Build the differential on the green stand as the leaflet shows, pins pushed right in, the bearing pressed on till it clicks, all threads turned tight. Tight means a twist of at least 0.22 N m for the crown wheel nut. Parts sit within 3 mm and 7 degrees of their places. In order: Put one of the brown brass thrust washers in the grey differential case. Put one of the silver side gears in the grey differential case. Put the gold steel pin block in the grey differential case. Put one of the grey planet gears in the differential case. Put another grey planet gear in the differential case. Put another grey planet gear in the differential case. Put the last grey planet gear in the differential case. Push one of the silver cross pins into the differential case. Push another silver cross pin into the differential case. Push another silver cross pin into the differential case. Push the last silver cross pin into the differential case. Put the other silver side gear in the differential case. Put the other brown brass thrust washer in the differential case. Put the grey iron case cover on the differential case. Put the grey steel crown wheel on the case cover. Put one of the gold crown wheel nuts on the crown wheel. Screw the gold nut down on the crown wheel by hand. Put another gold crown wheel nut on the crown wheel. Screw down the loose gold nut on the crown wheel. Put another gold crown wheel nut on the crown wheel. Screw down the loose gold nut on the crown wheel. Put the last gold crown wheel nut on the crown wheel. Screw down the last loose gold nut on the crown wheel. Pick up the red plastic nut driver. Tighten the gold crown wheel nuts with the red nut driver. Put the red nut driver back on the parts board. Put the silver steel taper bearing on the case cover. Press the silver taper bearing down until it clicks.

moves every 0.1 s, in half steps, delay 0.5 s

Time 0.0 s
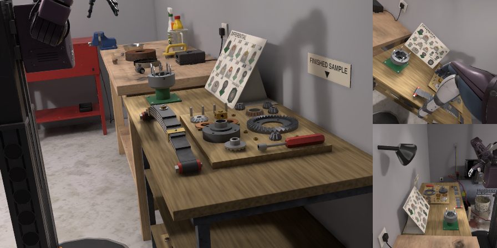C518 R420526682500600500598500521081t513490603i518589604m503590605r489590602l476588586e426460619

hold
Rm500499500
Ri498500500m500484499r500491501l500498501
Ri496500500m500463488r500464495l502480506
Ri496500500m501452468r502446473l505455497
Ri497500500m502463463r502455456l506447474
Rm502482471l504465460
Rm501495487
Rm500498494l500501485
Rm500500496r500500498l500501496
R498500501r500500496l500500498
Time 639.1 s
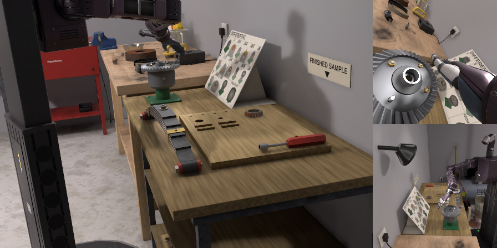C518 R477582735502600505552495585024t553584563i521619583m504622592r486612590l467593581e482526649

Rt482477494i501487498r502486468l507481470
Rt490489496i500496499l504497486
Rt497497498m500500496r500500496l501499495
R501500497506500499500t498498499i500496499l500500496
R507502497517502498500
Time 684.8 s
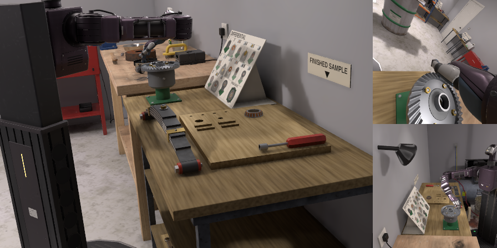C518 R458582731497600501415496552000t541566573i514566608m504554595r488566599l471569587e491540656

R503502512501502520500m500500499
R504506518501502526500t499499499r500500499
R504506518501502526500i500501501
R502504513501502520500i500501500
R501500506501502511500
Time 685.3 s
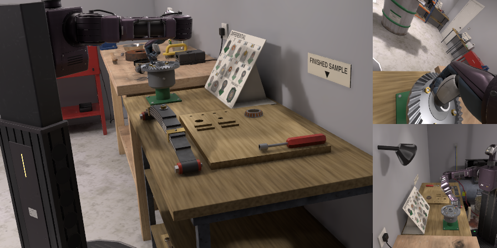C518 R458582731496600501415496552000t519538568i514542605m505537563r492534557l481533551e491541656

R498500501i500501500
R497500499500500500500i500499500
hold
Ri500499500
Ri500501500
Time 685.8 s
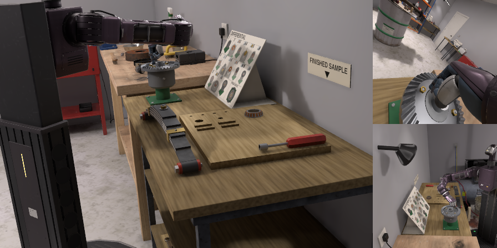C518 R459583735478597502418480553000t518537567i515539604m505537562r492534556l481533550e489546658

hold
hold
hold
R489500492i500501500
R481500483
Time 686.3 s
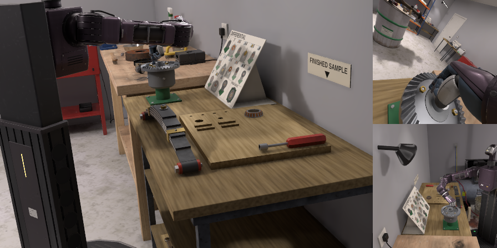C518 R459583735476597502418479553000t518537567i515538604m505537562r492534556l481533550e489547658

R479502479499500498500i500501500e510492484
R481504483i500501500e507496488
R490514494e502504495
R499522503i500501500
R506516508
R514506511
R521500507
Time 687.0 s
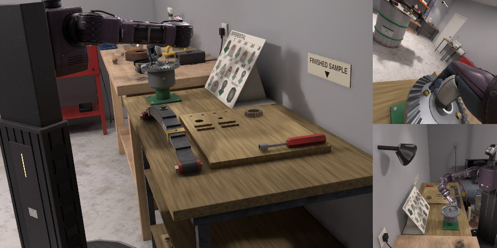C518 R456584732477597502418479553000t518537568i515537604m505537562r492534556l481533550e490546655

R522500500i499501500
R522500490i499501500
R515498480
R503498474
R489496472
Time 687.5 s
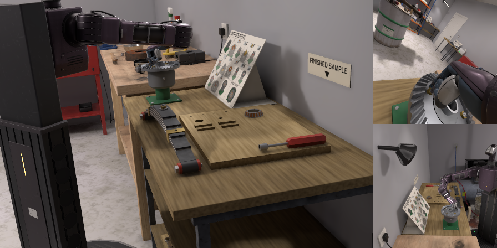C518 R457587734477597502418479553000t518537568i515540604m505537562r492534556l481533550e489548657

R481488474i500499500
R480480485i500501500
R475482508i500502501
R467494523i500501500
R475510521
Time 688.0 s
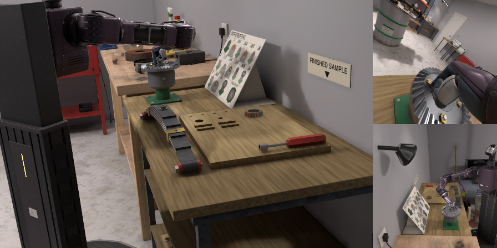C518 R462587732477597503418479554000t518537567i514540604m505537562r492534556l481533550e491548653

R493520512
R506516508i500499500
R513504509i500498500
R517498507i500499500
R521498501e501494502
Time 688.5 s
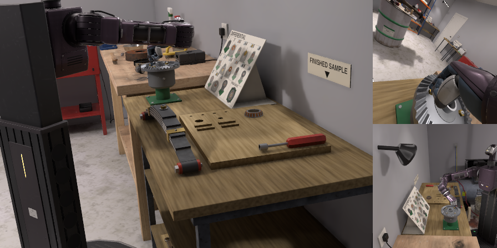C518 R457584731477597502418480553000t518537567i515540605m505537562r492534556l481533550e491547654

R520498490e505492493
R513498481
R501500475
R489498472
R482490476i501494498
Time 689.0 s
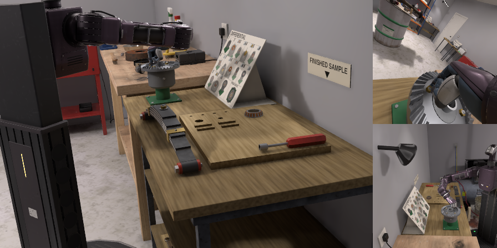C518 R458587733477597502418479553000t518537567i514543605m505537562r492534556l481533550e489549657

R478482477
R461478488
R445480497i502490497
R450496497i502491497
R486518509i501496499
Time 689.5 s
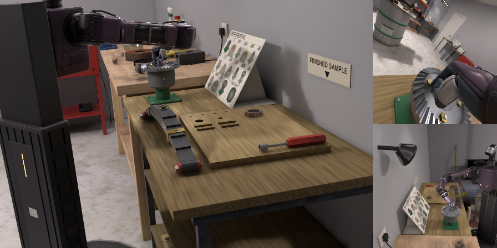C518 R462587732477597503419479554000t518537567i513547606m505537562r492534556l481533550e491547652

R512522516i499500500
R521518516i499503501
R521508512i499503501
R522498500i500501500
R519496489
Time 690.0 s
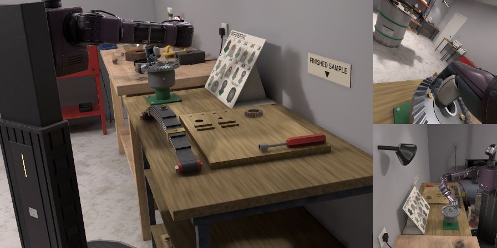C518 R455584731478597503418480553000t518537567i515538604m505537562r492534556l481533550e490548655

R513496481
R501498475i501496499e512492479
R489496472
R483488473
R475480476i501495498
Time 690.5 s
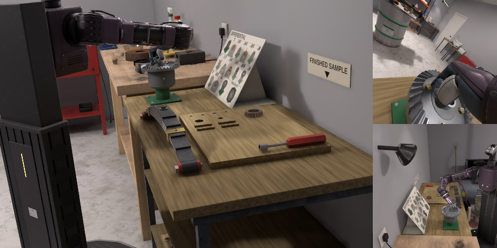C518 R460587734477597502418479553000t518537567i514543605m505537562r492534556l481533550e489549656

R461478492i500497499
R461488516i500501500
R476510525
R495522518
R507516510
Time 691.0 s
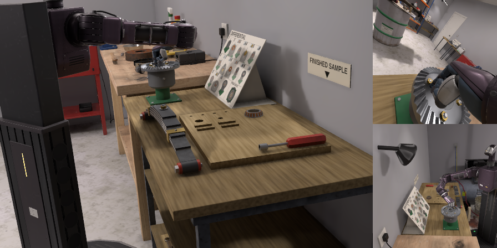C518 R462586730477597502418479554000t518537567i515539604m505537562r492534556l481533550e492547652

R513504509i500501500
R519498507
R522498500i499500500
R522500490i499500500
R515500480
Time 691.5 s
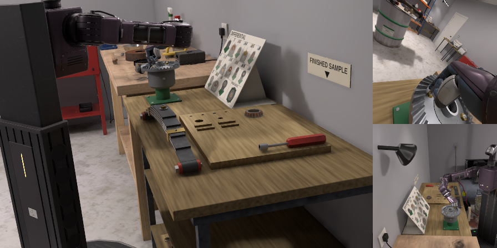C518 R456586732477597502418480553000t518537567i515538604m505537562r492534556l481533550e490548655

R501498475
R489496472
R483488473
R478480477
R463478487i501491497e499488507
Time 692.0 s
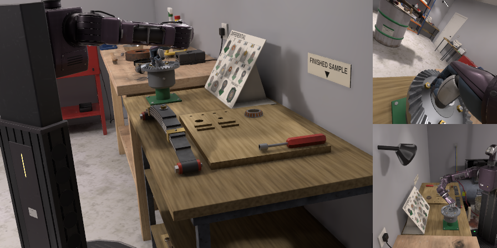C518 R461587733477597502418479553000t518537567i514544606m505537562r492534556l481533550e490548655

R447480496i502490497e494486520
R465492506i501493498e493496521
Ri500501500
R502504508i499503501
hold
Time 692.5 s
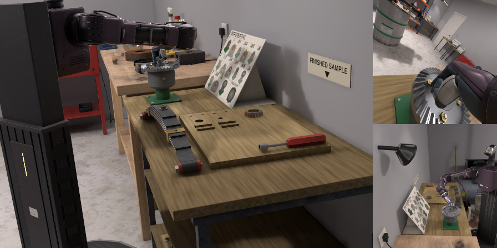C518 R461585732477597503419479554000t518537567i513547606m505537562r492534556l481533550e492547652

R495500498i500502501
R498510501
R503520505
R507516510
R512506512
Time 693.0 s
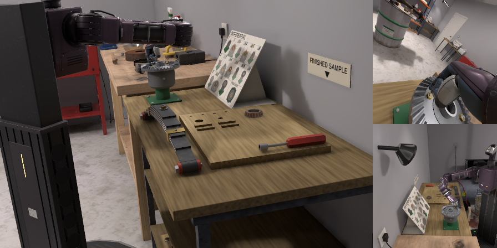C518 R456584732477597502418480554000t518537567i515538604m505537562r492534556l481533550e490546655

R519498507
R520498499
R517498490i500498499
R511500481
R502500477
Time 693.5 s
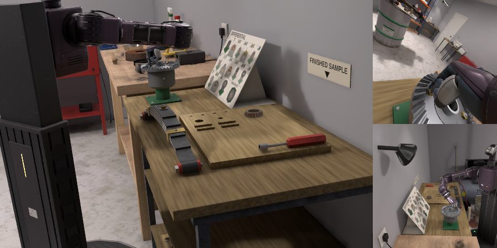C518 R456587733477597502418479553000t518537567i515540605m505537562r492534556l481533550e490548656

R493498472i501493498
R488490475i502489497
R486482480i502485496
R479482499i503482496
R470492517i502487496
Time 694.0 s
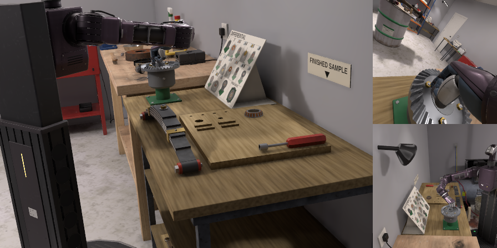C518 R461587732477597503418479554000t518537567i513549607m505537562r492534556l481533550e490548654

R473508522i500497499e492500520
R489520514i500502501e494504512
R504516509e495504509
R515506508
R519500507i500501500
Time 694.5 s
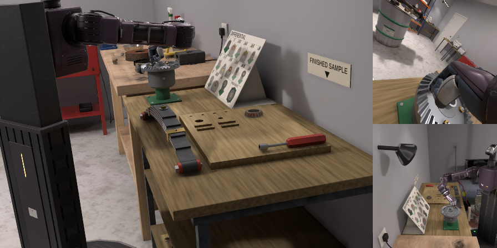C518 R458584729477597503418479553000t518537567i515539604m505537562r492534556l481533550e491547654

R521498501
R518498491i500498499
R513498481
R503500474
R491498471
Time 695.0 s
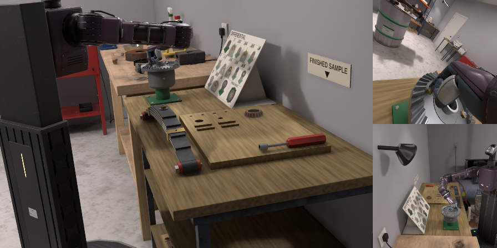C518 R458587733477597502418479553000t518537567i515542605m505537562r492534556l481533550e489548657

R482490476
R480480485i499500500
R475482508i500501500
R468494522
R475510521
